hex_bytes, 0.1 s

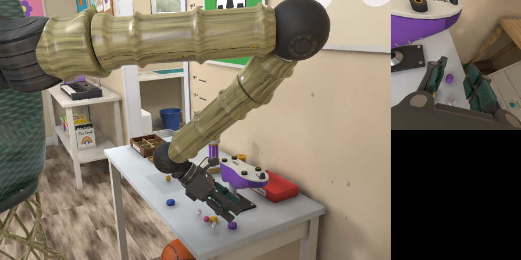R 83 511 898, 73 69 0, 0 0 -100, 48. Base. Camera 1344, -1 29 96, 100 3 0

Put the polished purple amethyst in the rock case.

7FB7F380080080080091B800800800
